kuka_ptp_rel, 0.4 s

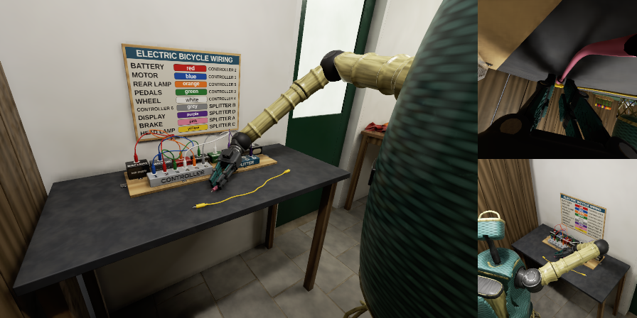R joints 104 47 38 100 6 -47 56, 672 -149 31, -17 88 -44, -98 -19 -1, 18. Torso joints 658. Base. Camera 194 379 408, 54 -75 -37, -80 -59 3

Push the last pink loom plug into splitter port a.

PTP_REL {A1 -0.22, A2 0.00, A3 0.07, A4 -0.06, A5 0.09, A6 -0.05, A7 -0.19}
GRIP(0.0)
